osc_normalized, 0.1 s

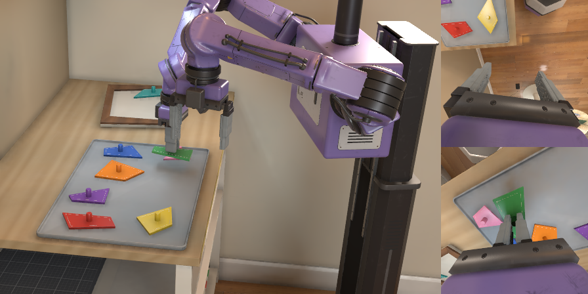R 466 -76 873, 0 0 -100, 47 88 0, 12. L 464 350 1091, 0 0 -100, -87 50 0, 94. Camera 681 1650 1685, -18 -89 -42, -98 17 5

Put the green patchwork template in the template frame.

[-0.006, -0.174, 0.010, 0.001, 0.000, 0.187, 0.84, 0.000, 0.000, 0.000, 0.000, 0.000, 0.000, -1.00]
